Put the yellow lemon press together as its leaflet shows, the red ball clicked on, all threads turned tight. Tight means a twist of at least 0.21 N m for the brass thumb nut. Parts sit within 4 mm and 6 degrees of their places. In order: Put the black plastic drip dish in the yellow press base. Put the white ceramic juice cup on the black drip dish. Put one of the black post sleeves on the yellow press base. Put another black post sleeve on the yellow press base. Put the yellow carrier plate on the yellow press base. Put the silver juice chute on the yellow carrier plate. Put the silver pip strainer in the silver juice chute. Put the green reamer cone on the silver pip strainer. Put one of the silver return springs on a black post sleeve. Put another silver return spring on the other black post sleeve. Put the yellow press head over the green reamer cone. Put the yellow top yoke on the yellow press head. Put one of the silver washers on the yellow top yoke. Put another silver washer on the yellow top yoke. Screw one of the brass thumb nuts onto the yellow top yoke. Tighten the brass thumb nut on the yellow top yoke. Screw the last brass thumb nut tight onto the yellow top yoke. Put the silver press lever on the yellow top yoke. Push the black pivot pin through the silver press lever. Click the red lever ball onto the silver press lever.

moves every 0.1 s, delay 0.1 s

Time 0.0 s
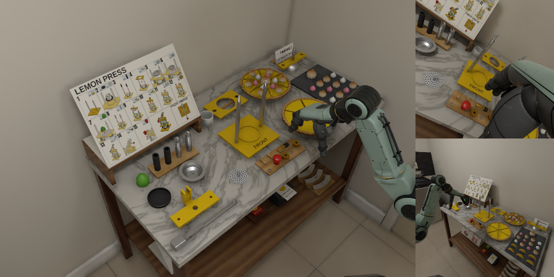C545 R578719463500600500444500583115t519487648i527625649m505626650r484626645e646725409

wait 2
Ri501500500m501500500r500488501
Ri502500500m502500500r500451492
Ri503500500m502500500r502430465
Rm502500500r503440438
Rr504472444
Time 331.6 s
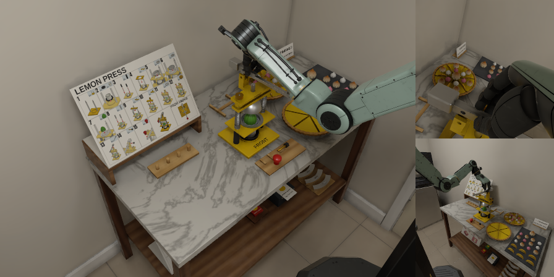C545 R538699531484597517575500566008t520543648i530570650m508570650r487551567e588671443

hold
hold
hold
hold
R500497499502500500500
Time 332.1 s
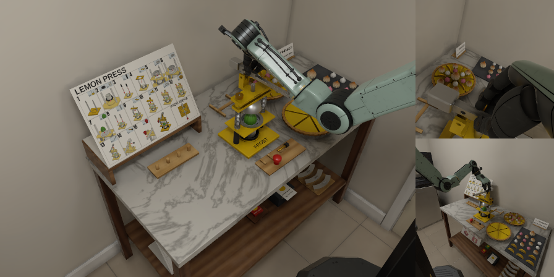C545 R538699531484597518575500566008t520543648i530570650m508570650r487551567e588671443

R500497498504500499500
R501497496505499498500
R501496496506499498500t503529488i498483493r500501500
R500497497505499499500
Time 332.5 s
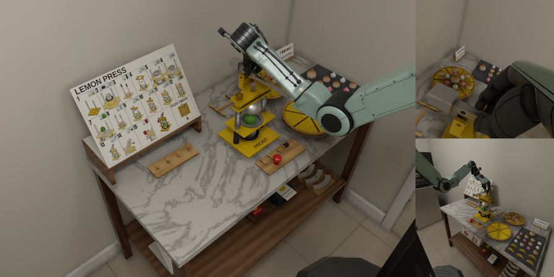C545 R538699530486596523574495567008t520543648i530570650m508570650r487551567e588673440

R500500499
R501503499
R501504499
R501503499
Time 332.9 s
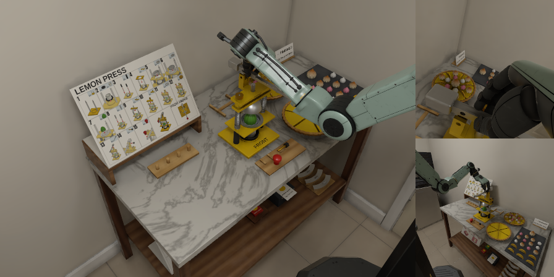C545 R538700530487596526574492567008t519543648i532569650m508570650r487552567e589674439

R501502499
R501504499
R500497499
hold
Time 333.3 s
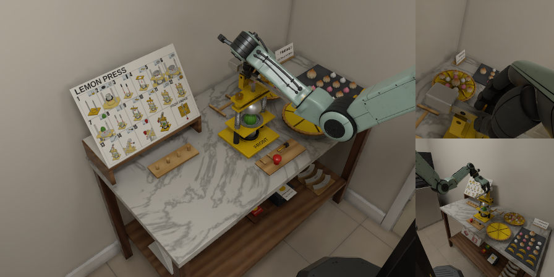C545 R538701530487596526574492567008t519543648i532569649m508570650r487552567e589674439

hold
hold
hold
hold
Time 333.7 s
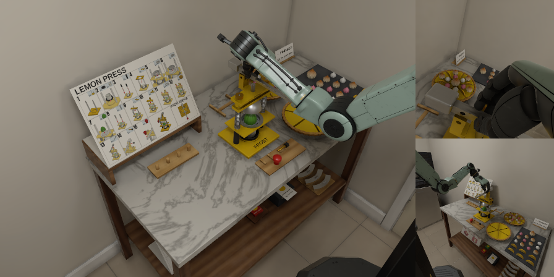C545 R538701530487596526574492567008t519542648i532569650m508570650r487552567e589674439

R501496500
R501494500t505529488i496485494m499484492
hold
R500495499
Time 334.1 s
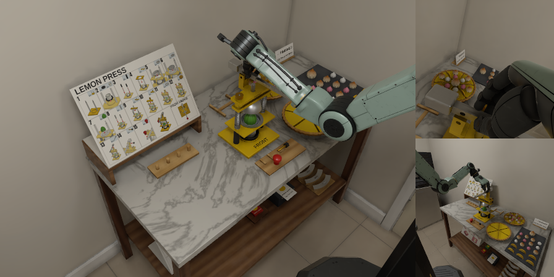C545 R538700530487596526574492567008t520542648i531569650m509569650r487552567e589674439

hold
hold
hold
hold
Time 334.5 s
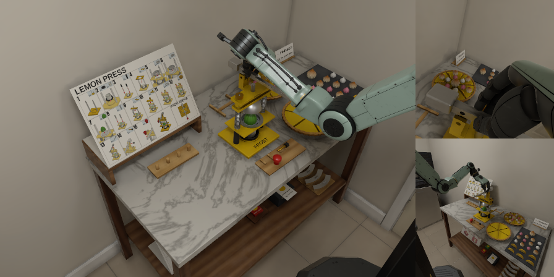C545 R538700530487596526574492567008t520542648i531569650m509569650r487552567e589673439

R501497499
R502497499
hold
R501497499
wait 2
R500497499500501500500
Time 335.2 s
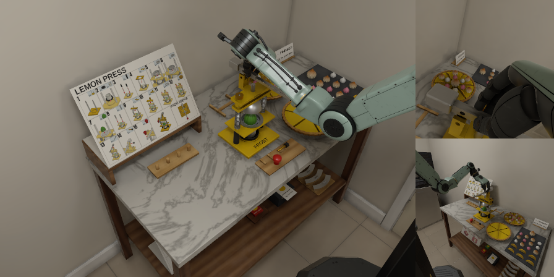C545 R538700530487596526574492567008t520542648i531569650m509569650r487552567e589674439

R500497499500503499500
R500499500500503499500
R500502499
R500502499
